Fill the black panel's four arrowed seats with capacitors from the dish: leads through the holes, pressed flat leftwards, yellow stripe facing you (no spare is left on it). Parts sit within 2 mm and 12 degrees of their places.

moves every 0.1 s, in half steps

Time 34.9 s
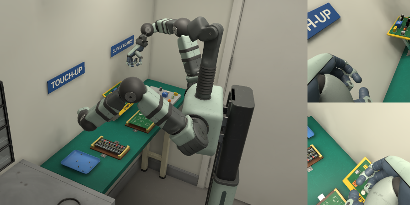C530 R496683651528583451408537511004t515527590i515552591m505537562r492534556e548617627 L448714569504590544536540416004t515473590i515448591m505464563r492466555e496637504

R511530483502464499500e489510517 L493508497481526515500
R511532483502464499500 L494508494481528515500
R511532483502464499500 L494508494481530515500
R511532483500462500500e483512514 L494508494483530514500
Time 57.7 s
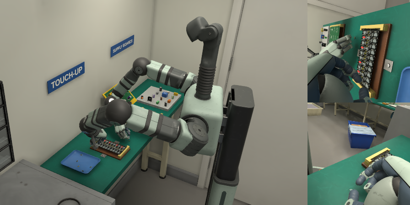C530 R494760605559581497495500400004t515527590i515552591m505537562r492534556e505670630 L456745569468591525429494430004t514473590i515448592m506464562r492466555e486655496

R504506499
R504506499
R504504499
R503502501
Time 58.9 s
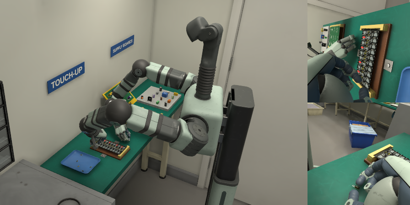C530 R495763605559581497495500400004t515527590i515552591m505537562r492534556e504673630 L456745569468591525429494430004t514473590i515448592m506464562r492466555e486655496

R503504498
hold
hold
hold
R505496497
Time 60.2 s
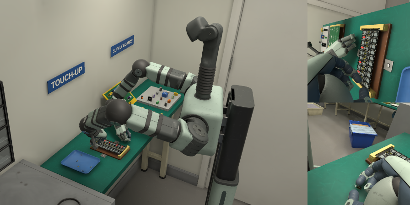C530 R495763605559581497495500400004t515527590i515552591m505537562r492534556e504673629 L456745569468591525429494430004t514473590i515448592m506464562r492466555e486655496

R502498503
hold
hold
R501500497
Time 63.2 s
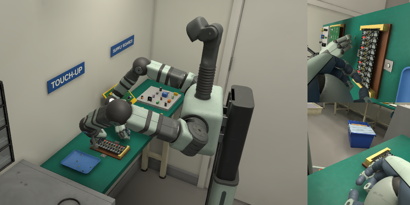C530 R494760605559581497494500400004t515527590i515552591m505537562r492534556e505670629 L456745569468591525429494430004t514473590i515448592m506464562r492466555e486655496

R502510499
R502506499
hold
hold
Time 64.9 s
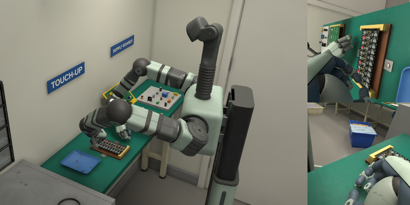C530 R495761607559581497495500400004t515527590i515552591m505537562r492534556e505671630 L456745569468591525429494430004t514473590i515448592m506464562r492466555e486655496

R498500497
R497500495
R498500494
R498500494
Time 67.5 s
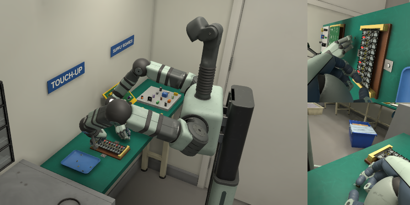C530 R495762607559581497495500400004t515527590i515552591m505537562r492534556e505672630 L456745569468591525429494430004t514473590i515448592m506464562r492466555e486655496

R498500494
R497500495
R497498495
hold
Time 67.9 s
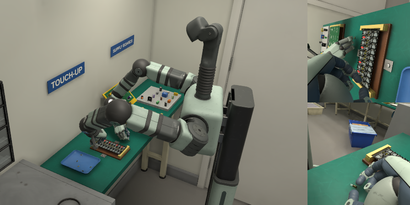C530 R493762606559581498495500400004t515527590i515552591m505537562r492534556e504672630 L456745569468591525429494430004t514473590i515448592m506464562r492466555e486655496

hold
hold
R506500498
R509498499
R509498499
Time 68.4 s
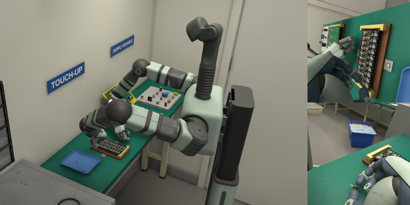C530 R494762605559581497495500400004t515527590i515552591m505537562r492534556e504672630 L456745569468591525429494430004t514473590i515448592m506464562r492466555e486655496

R509498499
R507498503
hold
R502498503
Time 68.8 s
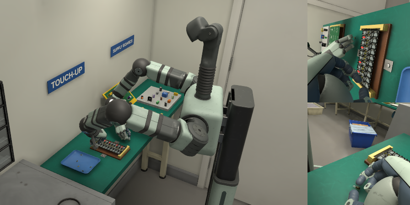C530 R495762606559581497495500400004t515527590i515552591m505537562r492534556e504671630 L456745569468591525429494430004t514473590i515448592m506464562r492466555e486655496

R502498503
hold
R504498502
R502498503
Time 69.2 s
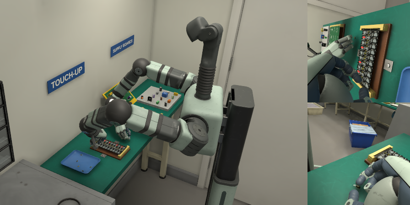C530 R495761607559581497495500400004t515527590i515552591m505537562r492534556e505671630 L456745569468591525429494430004t514473590i515448592m506464562r492466555e486655496

R502498503
hold
hold
R501500497
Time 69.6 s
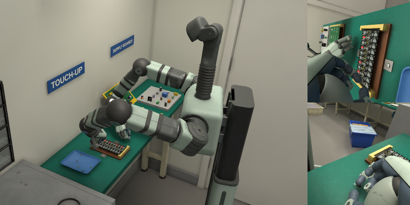C530 R495761607559581497495500400004t515527590i515552591m505537562r492534556e505671630 L456745569468591525429494430004t514473590i515448592m506464562r492466555e486655496

R499500496
R498500494
R498500494
R498500494
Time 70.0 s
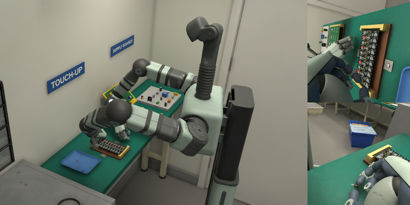C530 R494762606559581497495500400004t515527590i515552591m505537562r492534556e504672630 L456745569468591525429494430004t514473590i515448592m506464562r492466555e486655496

R498500494
hold
hold
R502498499
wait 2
R506498498
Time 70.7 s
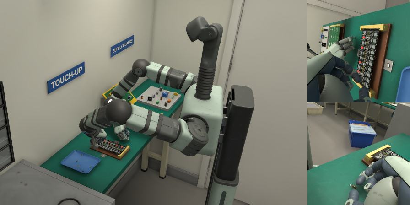C530 R493762605559581498495500400004t515527590i515552591m505537562r492534556e504672630 L456745569468591525429494430004t514473590i515448592m506464562r492466555e486655496

R509498499500502500500
R510498501
R508496502
R506496501
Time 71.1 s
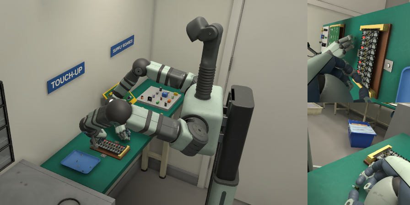C530 R495761606559581497494500400004t515527590i515552591m505537562r492534556e504671630 L456745569468591525429494430004t514473590i515448592m506464562r492466555e486655496

R504498502
hold
R502500503
R502500503
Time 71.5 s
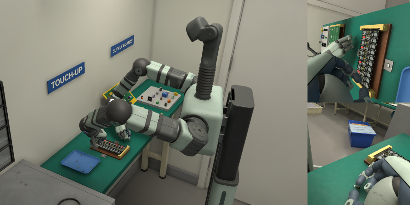C530 R495761606559581497494500400004t515527590i515552591m505537562r492534556e505671630 L456745569468591525429494430004t514473590i515448592m506464562r492466555e486655496

R502498503
R504498502
R504498502
hold
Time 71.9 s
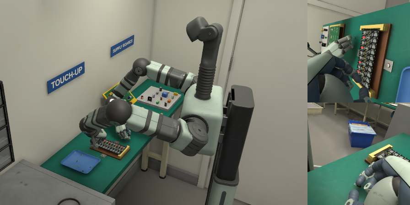C530 R495761607559581497494500400004t515527590i515552591m505537562r492534556e505671631 L456745569468591525429494430004t514473590i515448592m506464562r492466555e486655496

hold
R501500497
R498500494
R498500494
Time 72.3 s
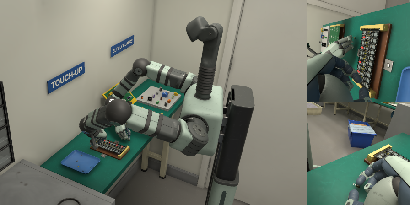C530 R494762606559581497494500400004t515527590i515552591m505537562r492534556e505672630 L456745569468591525429494430004t514473590i515448592m506464562r492466555e486655496

R497500495
R497500495
R498500494
hold
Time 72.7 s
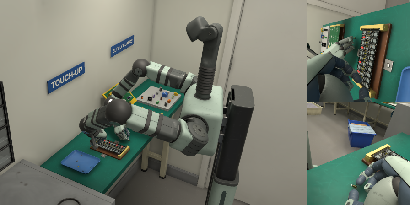C530 R493762606559581497494500400004t515527590i515552591m505537562r492534556e504672630 L456745569468591525429494430004t514473590i515448592m506464562r492466555e486655496

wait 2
R504498499
R507496500500498500500
R510496501
R510498501500498500500
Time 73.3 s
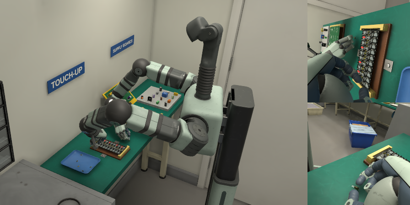C530 R494762606559581497495500400004t515527590i515552591m505537562r492534556e504672630 L456745569468591525429494430004t514473590i515448592m506464562r492466555e486655496

R506498501
R504498502
R502498503
R502498503
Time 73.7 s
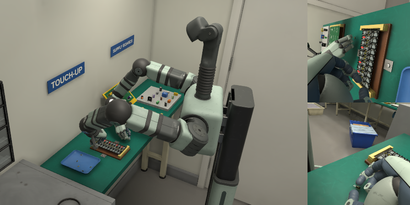C530 R495761606559581498496500400004t515527590i515552591m505537562r492534556e504672630 L456745569468591525429494430004t514473590i515448592m506464562r492466555e486655496

R502498503
hold
R502500503
R502500503
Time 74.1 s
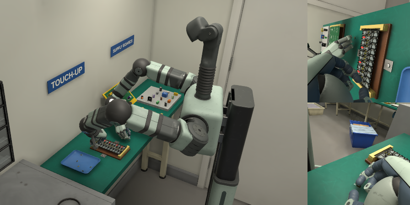C530 R495761607559581498496500400004t515527590i515552591m505537562r492534556e505672630 L456745569468591525429494430004t514473590i515448592m506464562r492466555e486655496

hold
hold
R501498497
R498498494
R498500494
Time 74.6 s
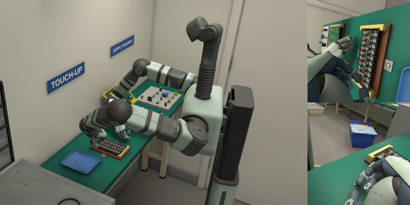C530 R494761607559581498496500400004t515527590i515552591m505537562r492534556e505672631 L456745569468591525429494430004t514473590i515448592m506464562r492466555e486655496

R500500493
R499500491
R497500492
hold
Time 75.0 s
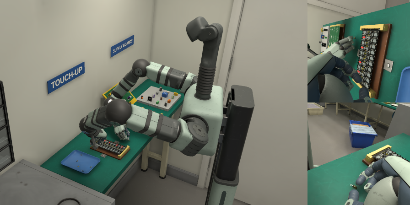C530 R493762606559581498496500400004t515527590i515552591m505537562r492534556e504673630 L456745569468591525429494430004t514473590i515448592m506464562r492466555e486655496

hold
hold
R506498501
R508498502
R510496501500502500500
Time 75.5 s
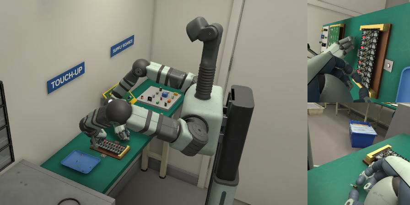C530 R494762606559581498496500400004t515527590i515552591m505537562r492534556e504672630 L456745569468591525429494430004t514473590i515448592m506464562r492466555e486655496

R510496501
R507498503
hold
R502498503
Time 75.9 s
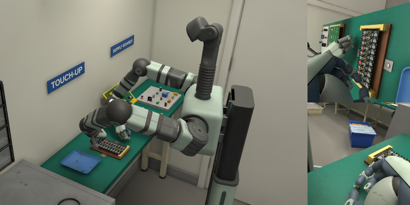C530 R495761606559581497495500400004t515527590i515552591m505537562r492534556e505672630 L456745569468591525429494430004t514473590i515448592m506464562r492466555e486655496

R502498503
R502498503
R502500503
R502500503
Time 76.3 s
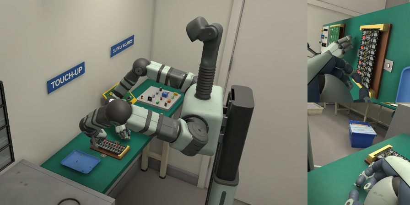C530 R495761607559581497495500400004t515527590i515552591m505537562r492534556e505672631 L456745569468591525429494430004t514473590i515448592m506464562r492466555e486655496

R504498502
hold
hold
R501500497
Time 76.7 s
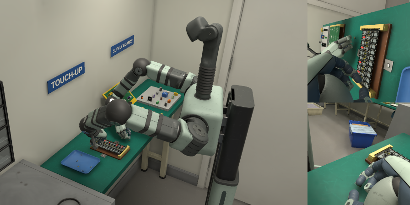C530 R495761607559581497495500400004t515527590i515552591m505537562r492534556e505672631 L456745569468591525429494430004t514473590i515448592m506464562r492466555e486655496

R498500494
R497500492
R497500492
R498500494
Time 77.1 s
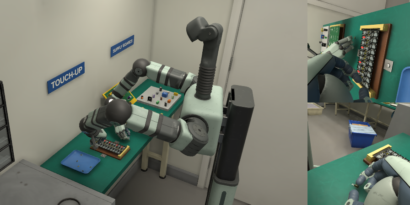C530 R494762606559581497495500400004t515527590i515552591m505537562r492534556e505672631 L456745569468591525429494430004t514473590i515448592m506464562r492466555e486655496

R498500494
hold
hold
hold
R504498499
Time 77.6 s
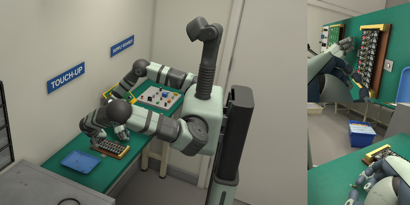C530 R493762606559581497495500400004t515527590i515552591m505537562r492534556e504673630 L456745569468591525429494430004t514473590i515448592m506464562r492466555e486655496

R507496500
R510496501
R511498502
R507498503
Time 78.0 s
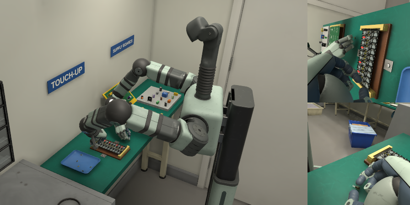C530 R495762606559581497495500400004t515527590i515552591m505537562r492534556e504672630 L456745569468591525429494430004t514473590i515448592m506464562r492466555e486655496

R502498503
R502498503
hold
R502498503
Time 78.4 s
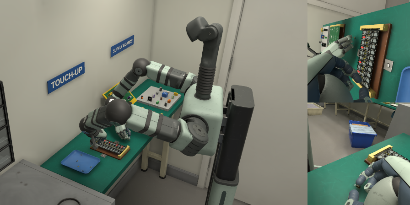C530 R495761607559581497495500400004t515527590i515552591m505537562r492534556e505672630 L456745569468591525429494430004t514473590i515448592m506464562r492466555e486655496

R502498503
R502500503
R504500502
hold
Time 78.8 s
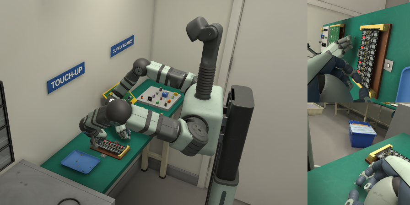C530 R495762608559581497495500400004t515527590i515552591m505537562r492534556e505672631 L456745569468591525429494430004t514473590i515448592m506464562r492466555e486655496

hold
R501498497
R498498494
R497500492
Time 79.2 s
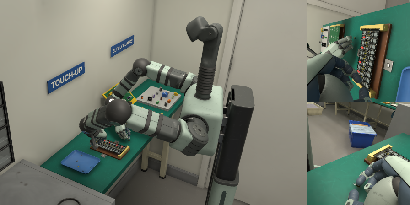C530 R494761607559581497495500400004t515527590i515552591m505537562r492534556e505672631 L456745569468591525429494430004t514473590i515448592m506464562r492466555e486655496

R497500492
R497500492
R498500494
R501500494
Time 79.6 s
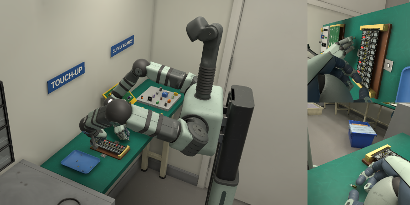C530 R493762606559581497495500400004t515527590i515552591m505537562r492534556e504673631 L456745569468591525429494430004t514473590i515448592m506464562r492466555e486655496

hold
hold
hold
R506498501
R507498503
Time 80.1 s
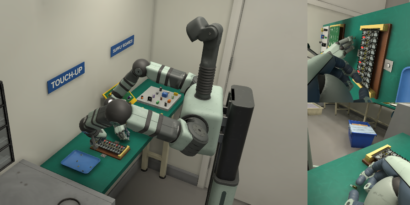C530 R494762606559581497495500400004t515527590i515552591m505537562r492534556e504673630 L456745569468591525429494430004t514473590i515448592m506464562r492466555e486655496

R509496503
R509496503
R507498503
R504498502
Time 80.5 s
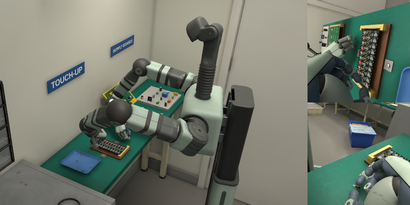C530 R495761606559581497495500400004t515527590i515552591m505537562r492534556e505672630 L456745569468591525429494430004t514473590i515448592m506464562r492466555e486655496

R502498503
R502498503
R504500502
R504500502
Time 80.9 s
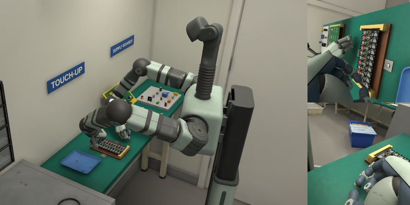C530 R495761607559581497495500400004t515527590i515552591m505537562r492534556e505672631 L456745569468591525429494430004t514473590i515448592m506464562r492466555e486655496

R502498503
R502498503
hold
hold
R501500497
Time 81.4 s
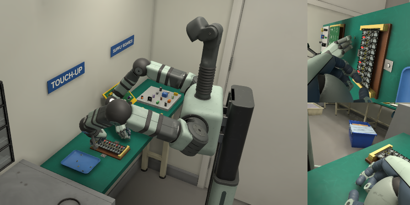C530 R495761608559581497495500400004t515527590i515552591m505537562r492534556e505672631 L456745569468591525429494430004t514473590i515448592m506464562r492466555e486655496

R498500494
R497500492
R499500491
R499500491
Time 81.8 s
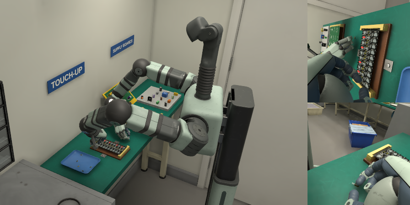C530 R494762607559581497495500400004t515527590i515552591m505537562r492534556e505672631 L456745569468591525429494430004t514473590i515448592m506464562r492466555e486655496

R499498491
R499498496
hold
hold
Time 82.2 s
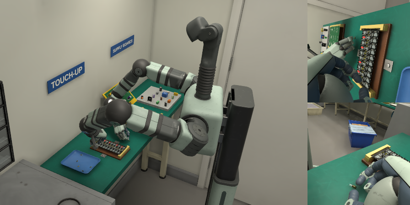C530 R493762606559581497495500400004t515527590i515552591m505537562r492534556e504673630 L456745569468591525429494430004t514473590i515448592m506464562r492466555e486655496

Rt500502500i500499500
Rt500506500i500496500
Rt500505500
Rt500504500i500495500
Rt500503500i501495500
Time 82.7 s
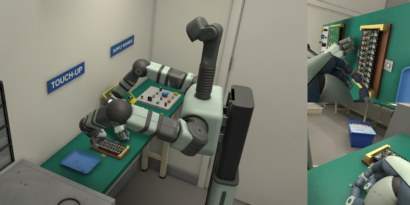C530 R493762606559581497495500400000t515533590i515547592m505537562r492534556e504673631 L456745569468591525429494430004t514473590i515448592m506464562r492466555e486655496

Ri501495500
Rt500503500
Rt500500499i500499499
Rt500503498i500497498m500500498r500500498
Rm500500497
Rt500502499r500500497
R503498498m500500498
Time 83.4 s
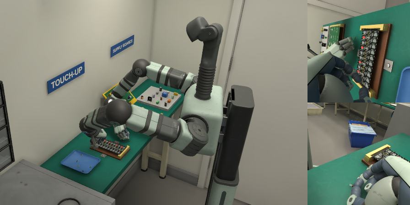C530 R493762606559581497495500400000t514534590i516543591m505537560r492534554e504673631 L456745569468591525429494430004t514473590i515448592m506464562r492466555e486655496

R503492498t501500500i500501500m500499500r500500499
R498484501t500496500i499505500m500500502r500500502
R479476504t500494500i499508500r500500503
R464474507t500494500m500500502
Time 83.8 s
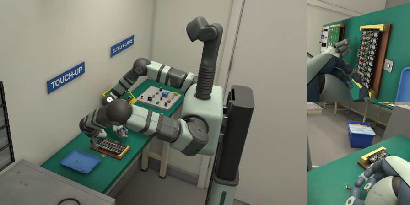C530 R490758606559581497495500400000t514530590i515549591m505537561r492534555e505672632 L456745568468591525429494430004t514473590i515448592m506464562r492466555e486655496

R474484508
Rm500500501
R502498499
hold
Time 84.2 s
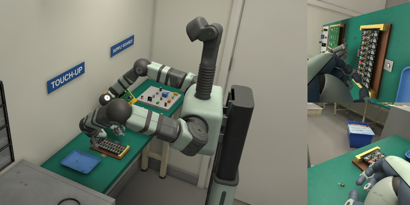C530 R487757607559581497495500400004t515527590i515552591m505537562r492534555e506674634 L456745569468591525429494430004t514473590i515448592m506464562r492466555e486655496

R505498497
R512504497
R520506494
R523508492
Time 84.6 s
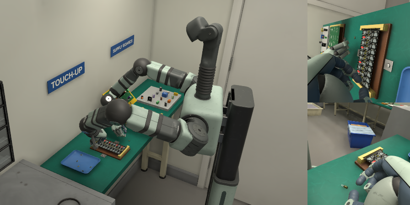C530 R489758606559581497495500400004t515527590i515552591m505537562r492534555e505672633 L456745569468591525429494430004t514473590i515448592m506464562r492466555e486655496

R523508492
R522506493
R522506493500498500500
R515510497
